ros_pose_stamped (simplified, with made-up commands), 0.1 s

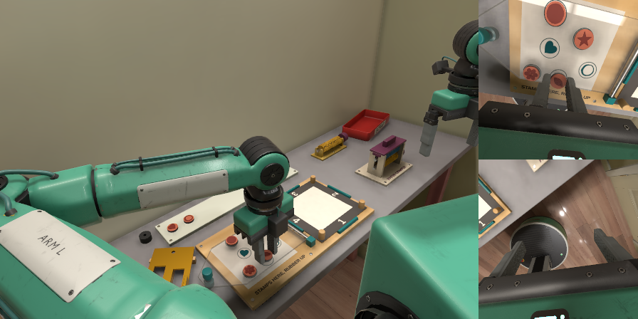R 465 -274 177, 0 0 -100, 0 -100 0, 110. L 419 158 46, 0 0 -100, 43 -90 0, 24. Camera 2 282 518, 84 -17 -51, -24 -97 -7
right_pose: {position: {x: 0.4648, y: -0.2742, z: 0.1774}, orientation: {x: -1.000, y: 0.000, z: 0.001, w: 0.000}}
right_gripper: {position: 0.1100}
left_pose: {position: {x: 0.4188, y: 0.1583, z: 0.0461}, orientation: {x: -0.975, y: -0.223, z: 0.000, w: 0.000}}
left_gripper: {position: 0.0245}

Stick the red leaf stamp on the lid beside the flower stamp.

right_pose: {position: {x: 0.4649, y: -0.2743, z: 0.1773}, orientation: {x: -1.000, y: 0.000, z: 0.001, w: 0.000}}
left_pose: {position: {x: 0.4188, y: 0.1576, z: 0.0374}, orientation: {x: -0.975, y: -0.223, z: 0.000, w: 0.000}}
left_gripper: {position: 0.0219}
